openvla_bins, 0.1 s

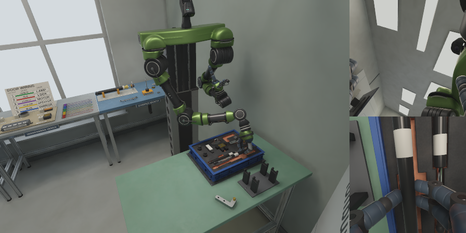R 436 217 1182, 4 89 44, -41 -39 82, 12, tips 0 -14 143, 12 15 146, -12 15 146. L 256 -261 1172, -29 -47 -84, -41 -73 55, 126, tips 0 75 145, 12 -74 147, -12 -74 147. Base. Camera 930, -7 -86 -51

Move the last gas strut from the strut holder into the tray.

128 129 129 130 127 129 0 128 128 128 128 128 128 128 128 128 128 128 128 128 128 128 255 128 128 128 128 128 128 128 128 128 128 128 128
